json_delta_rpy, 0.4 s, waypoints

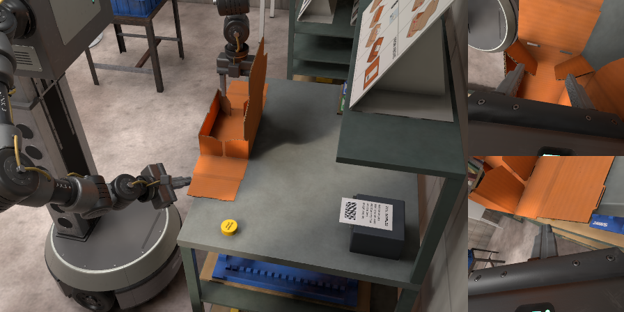R 465 -213 803, 50 74 -45, 58 -67 -47, 0. L 538 84 903, -1 -7 -100, 100 3 -1, 71. Base. Camera 858 -1053 1725, -21 71 -67, 97 25 -4

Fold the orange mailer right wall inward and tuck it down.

{"right": {"position": {"x": 22.7, "y": 8.0, "z": -12.0}, "rotation": {"roll": -0.1, "pitch": 0.3, "yaw": -0.1}}, "left": {"position": {"x": -0.7, "y": 4.1, "z": -15.7}, "rotation": {"roll": 0.4, "pitch": 0.9, "yaw": 0.3}, "grip": 0.66}}
